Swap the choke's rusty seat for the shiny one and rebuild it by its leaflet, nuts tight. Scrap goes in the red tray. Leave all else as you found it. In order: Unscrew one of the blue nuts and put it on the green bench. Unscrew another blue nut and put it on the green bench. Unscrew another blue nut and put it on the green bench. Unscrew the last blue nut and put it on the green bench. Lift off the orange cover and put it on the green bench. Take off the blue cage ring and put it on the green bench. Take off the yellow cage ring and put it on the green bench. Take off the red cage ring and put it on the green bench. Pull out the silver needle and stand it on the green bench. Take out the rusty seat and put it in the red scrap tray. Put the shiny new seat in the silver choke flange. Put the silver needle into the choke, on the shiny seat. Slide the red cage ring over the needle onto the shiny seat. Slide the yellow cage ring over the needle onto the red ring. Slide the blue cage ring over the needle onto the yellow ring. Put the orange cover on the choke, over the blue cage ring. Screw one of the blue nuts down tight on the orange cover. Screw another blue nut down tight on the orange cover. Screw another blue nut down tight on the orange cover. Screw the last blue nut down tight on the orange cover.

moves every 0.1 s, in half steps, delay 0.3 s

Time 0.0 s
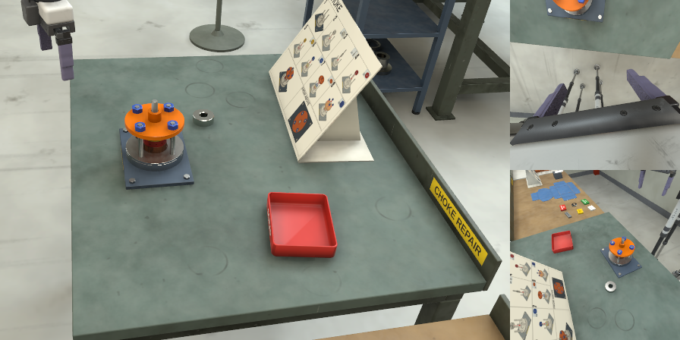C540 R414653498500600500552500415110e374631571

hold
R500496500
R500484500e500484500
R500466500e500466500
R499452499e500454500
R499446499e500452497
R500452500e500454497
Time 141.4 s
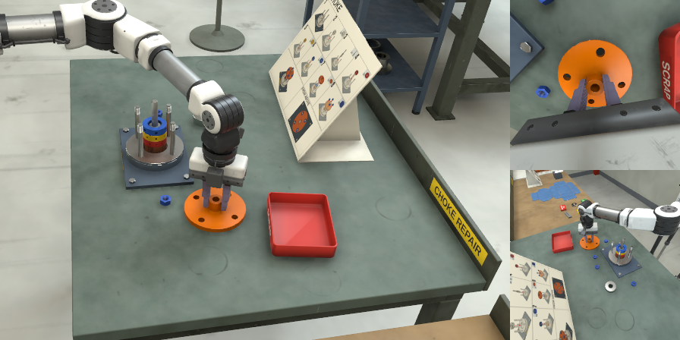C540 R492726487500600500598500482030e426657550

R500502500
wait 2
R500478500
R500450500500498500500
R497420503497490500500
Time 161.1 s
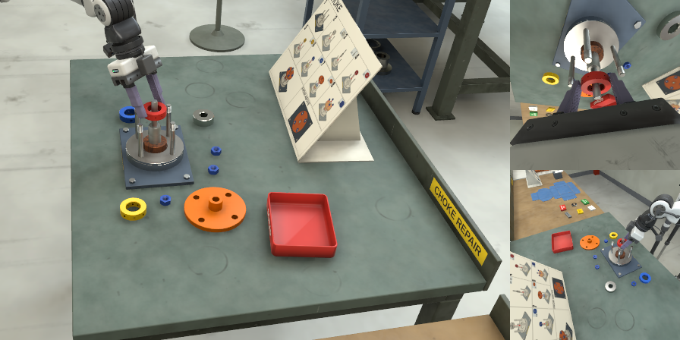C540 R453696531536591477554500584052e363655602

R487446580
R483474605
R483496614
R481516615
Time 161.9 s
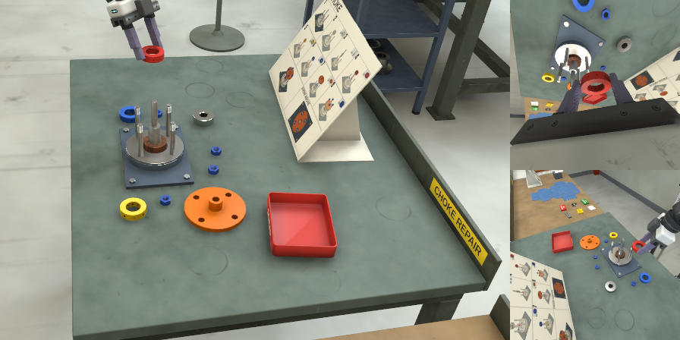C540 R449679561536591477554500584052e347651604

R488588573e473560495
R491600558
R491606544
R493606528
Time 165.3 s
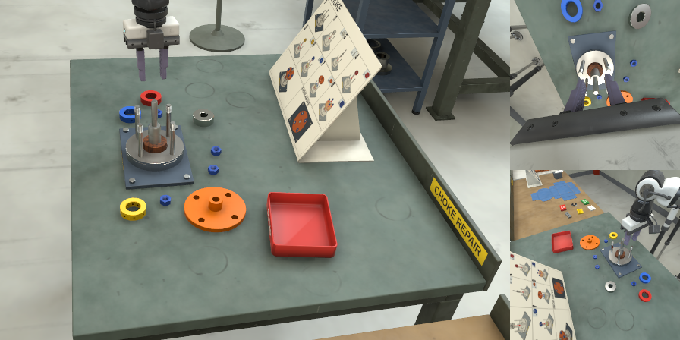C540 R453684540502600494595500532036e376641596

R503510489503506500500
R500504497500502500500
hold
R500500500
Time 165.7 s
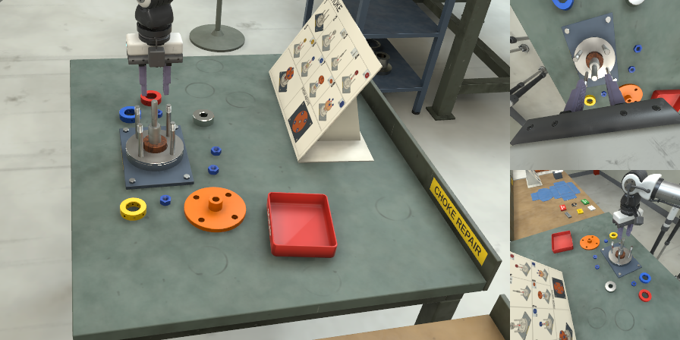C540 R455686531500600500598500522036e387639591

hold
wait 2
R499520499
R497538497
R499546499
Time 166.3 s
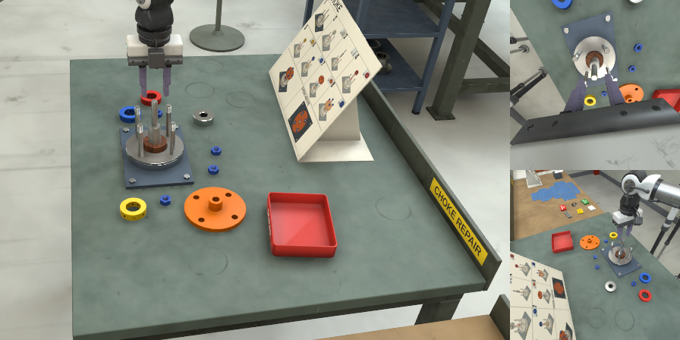C540 R455687530500600500598500521036e387639590

R500542500
R500536500
R500526500
R500514500
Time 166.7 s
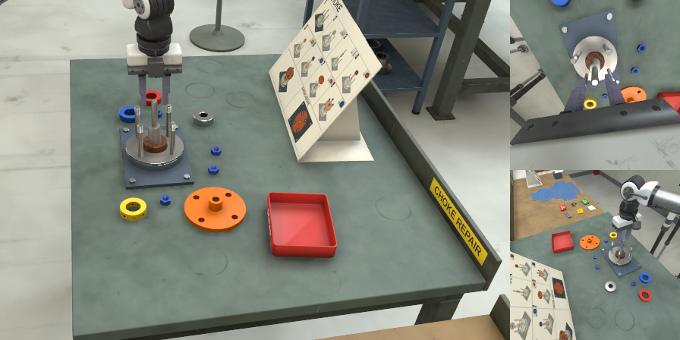C540 R455694530500600500598500521036e388643591

hold
hold
R500500500500500500464
hold
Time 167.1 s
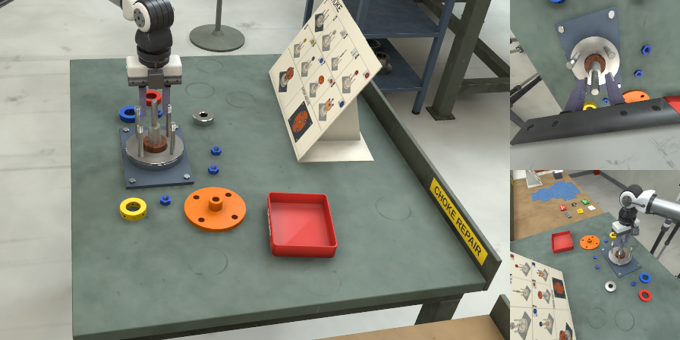C540 R455699530500600500598500521036e388644591

hold
hold
hold
hold
hold
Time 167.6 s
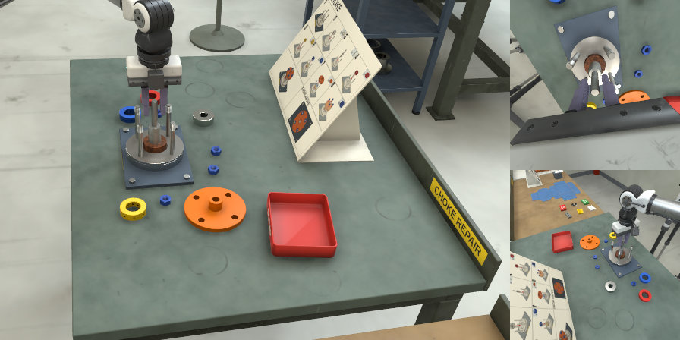C540 R455699530500600500598500521014e388645591

hold
R500472500
R500444500
R500420500
R500408500
R500402500
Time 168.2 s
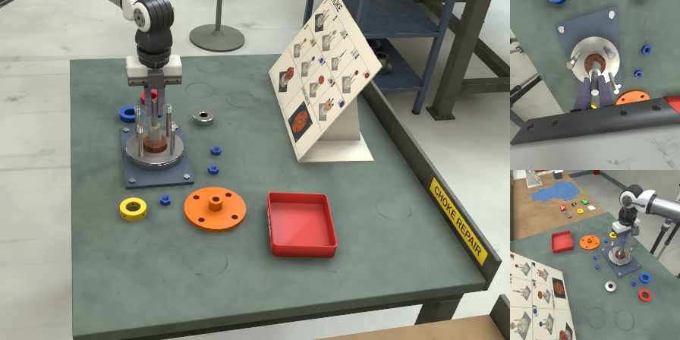C540 R455697530500600500598500521014e388644591

R503404500
R516402499
R537406499
R575436496
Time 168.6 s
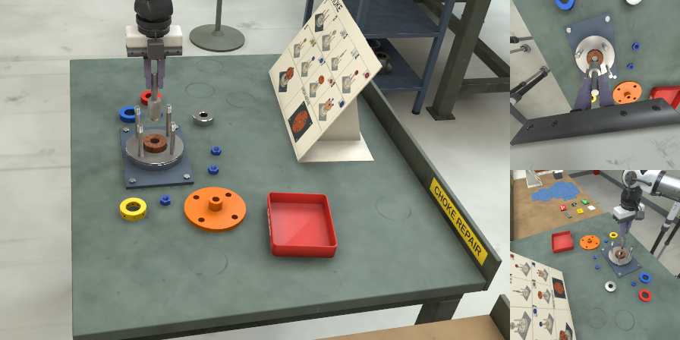C540 R455679530500600500598500521014e387635590

R606472495
R622506494
R621530495
R608558496
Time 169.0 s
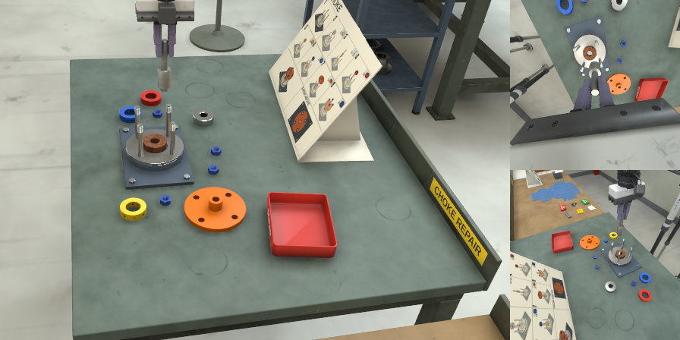C540 R463661530500600500598500521014e393626583

R595580497
R574600497
R552610498
R531606498
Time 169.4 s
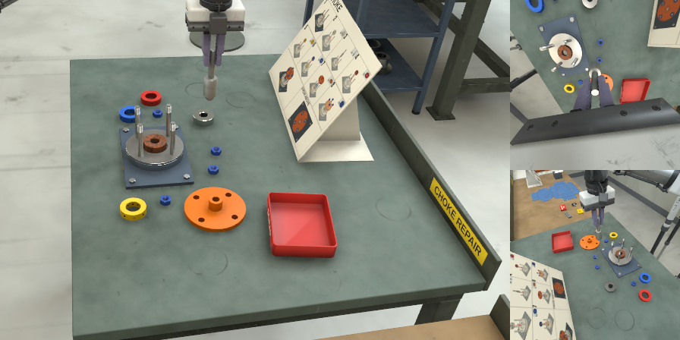C540 R490668528500600499598500521014e412632567

R516592499
R506570500
R501546501
R500522500
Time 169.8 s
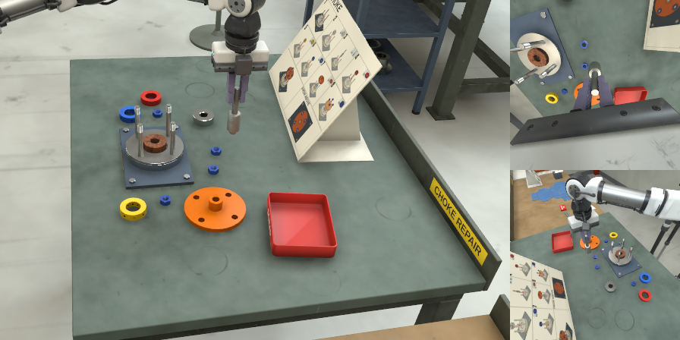C540 R500690528500600500598500521014e417642564

hold
hold
hold
R500514500
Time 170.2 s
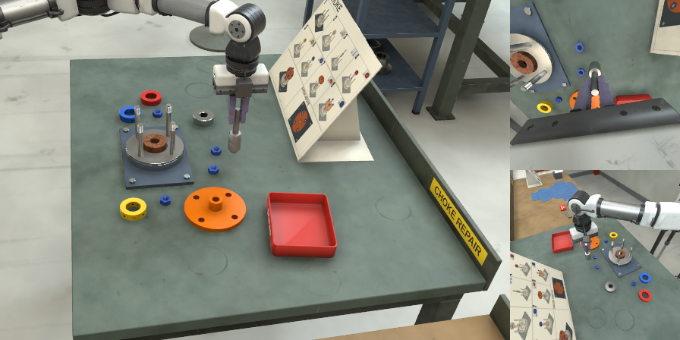C540 R500699528500600500598500521014e417646565

R500528500
R499536501
R499532501
R500526500
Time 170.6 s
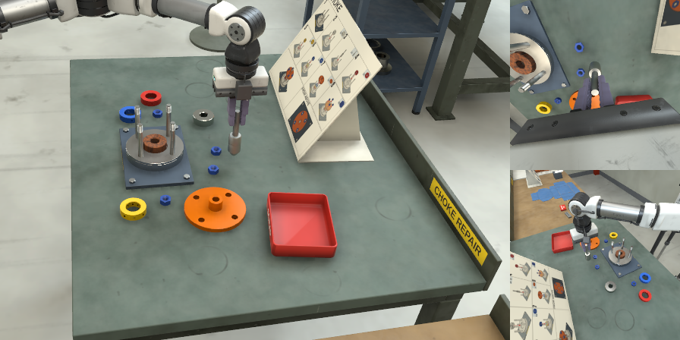C540 R500702528500600500598500521014e417647565

R500520500500500500522
R500510500
hold
hold
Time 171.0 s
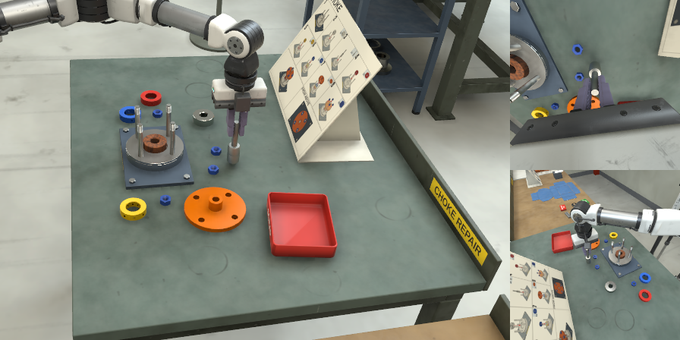C540 R500708528500600500598500521014e417650565

hold
hold
hold
hold
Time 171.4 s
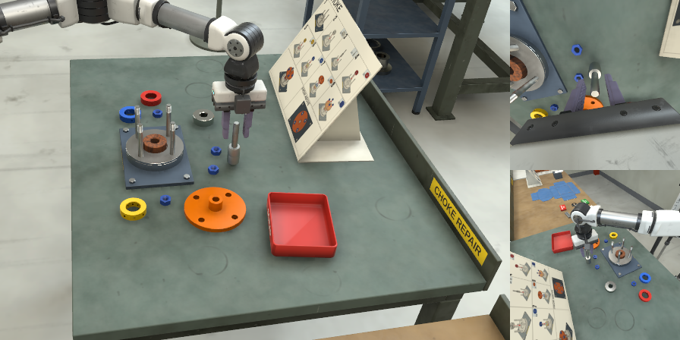C540 R500708528500600500598500521036e417650565

R500478500
R499452501
R493428501
R482420501500500500531
R449428501e470468533
R416446504
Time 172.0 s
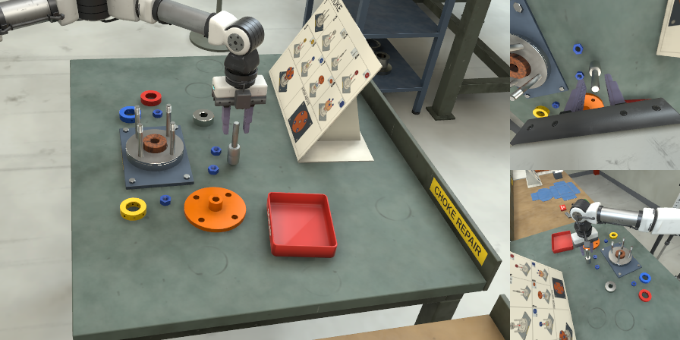C540 R500704528500600500598500521036e417648565

R395468507
R389484507
R388500505
R388512505
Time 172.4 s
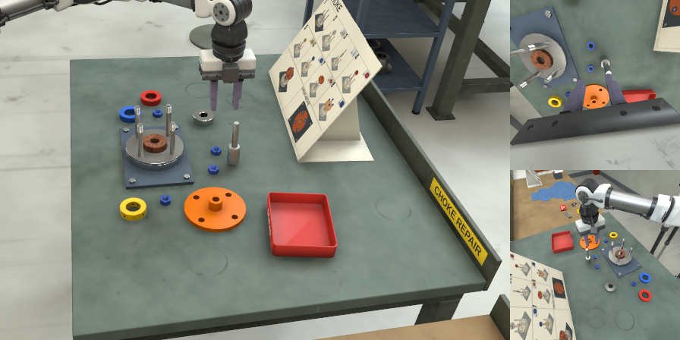C540 R490689528501600500598499521045e411641572

R398534504
R415552502
R449566501
R479568501
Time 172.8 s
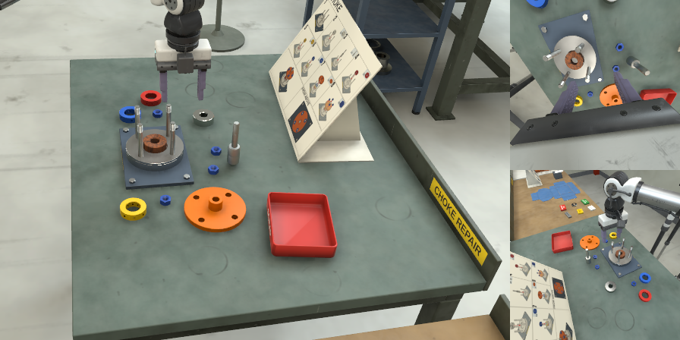C540 R467688530501600500598499521067e395639586

R494556500
R500540500
R500520500
hold
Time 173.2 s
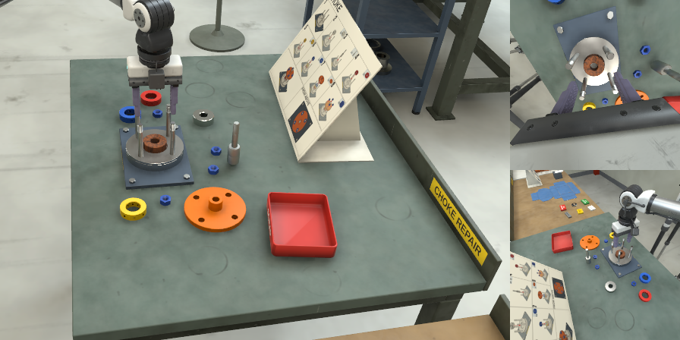C540 R455700530501600500598499521067e388645591

hold
hold
hold
R499522499
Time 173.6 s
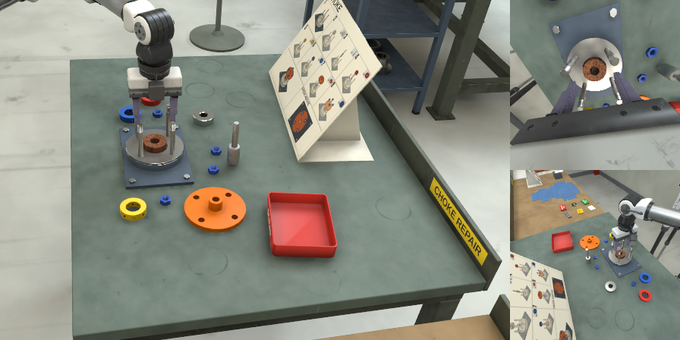C540 R455706530500600500598500521067e388647592

R497542500
R497554500
R500550500e501532501
R500540500
R500528500
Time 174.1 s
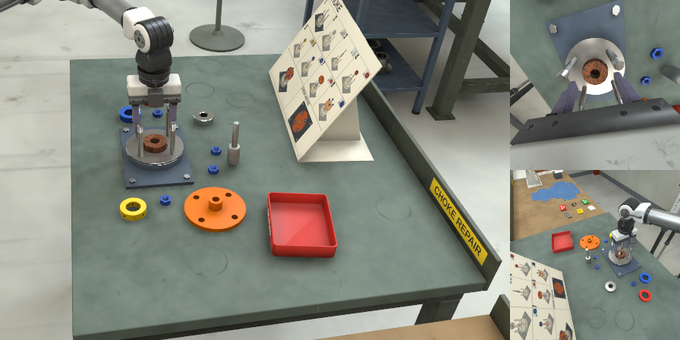C540 R455713530500600500598500521067e388651592

R500516500
hold
hold
R500498500500500500460
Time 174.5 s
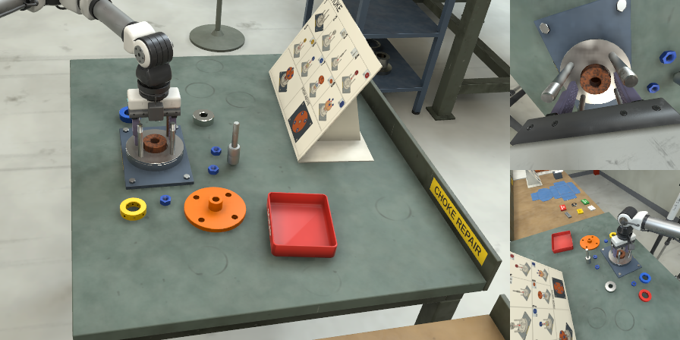C540 R455719530500600500598500521067e388655592

R500500500500500500460
R500500500500500500460
hold
R500500500500500500460
R499500501500500500490
R499500501500500500490
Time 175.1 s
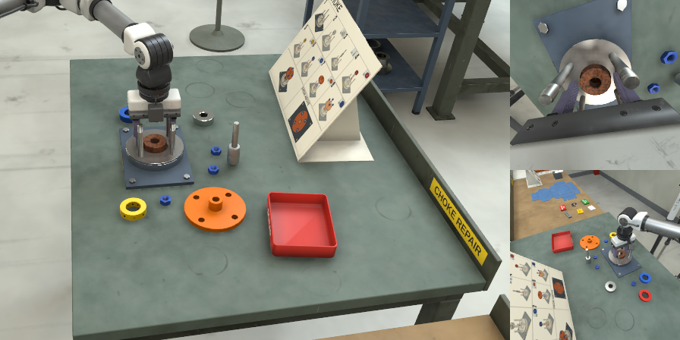C540 R455719530500600500598500521053e388655592

R500500500500500500490
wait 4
R499476501
R499448501
R500424500
R501414499
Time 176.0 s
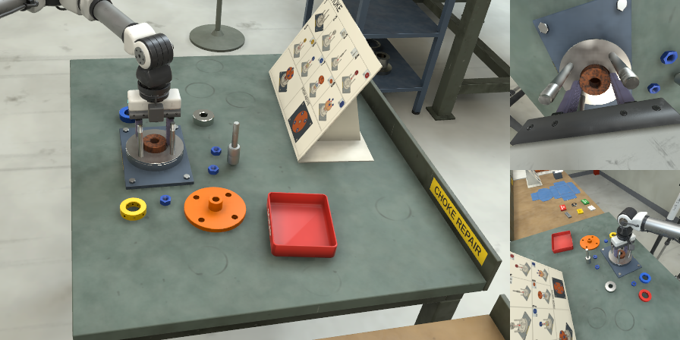C540 R455719530500600500598500521054e388654592

R500414500
R500420500
R500438500
R500458500
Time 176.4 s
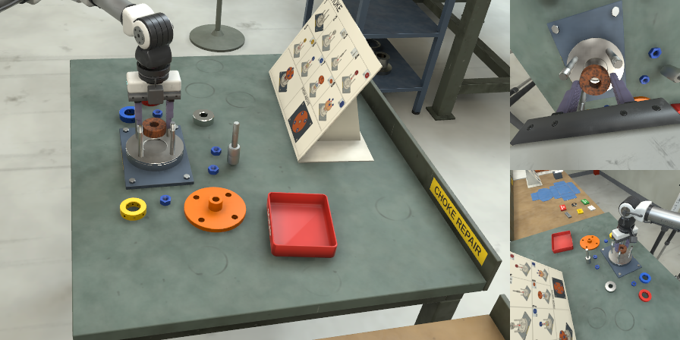C540 R455706530500600500598500521054e388648592

R501480501
hold
R500498500
hold
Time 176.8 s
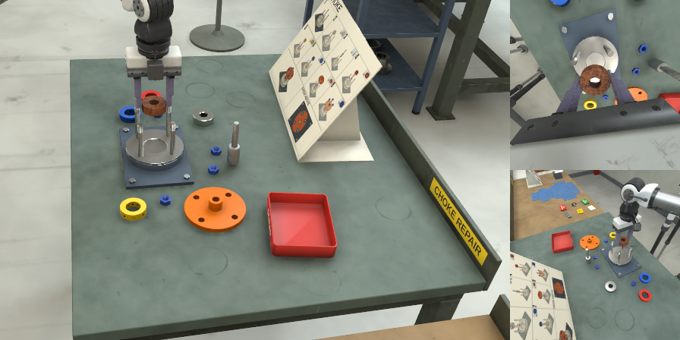C540 R455692530500600500598500521054e387641591

B500500499
B505498492
B514494478
B525489461
B533485447
